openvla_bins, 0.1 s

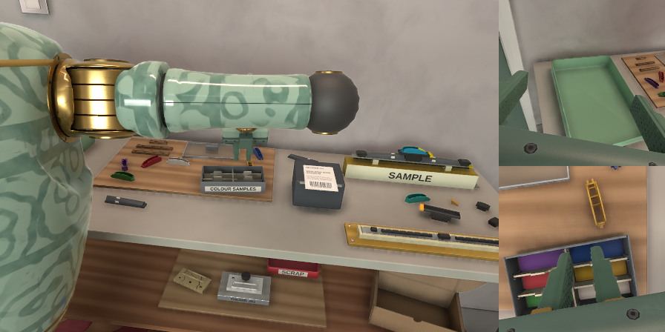R -18 -28 949, -8 62 78, 99 -1 10, 21. L -799 -227 720, 40 -2 91, 87 32 -38, 110. Base. Camera 522, 4 -87 -49

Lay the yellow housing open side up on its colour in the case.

134 127 137 126 127 127 48 128 128 128 128 128 128 255 128 128 128
